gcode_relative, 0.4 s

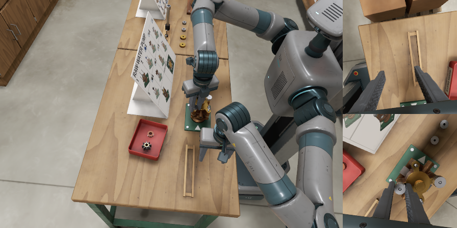R 496 149 127, 0 0 -100, -92 -39 0, 24. L 451 396 171, 0 0 -100, 100 -6 0, 67. Base. Camera 633 735 944, -4 -56 -83, -100 -2 6

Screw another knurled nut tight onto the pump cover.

T1 G91 G1 X0.0 Y0.0 Z0.0 A0.1 B0.0 C-0.2 S39.1
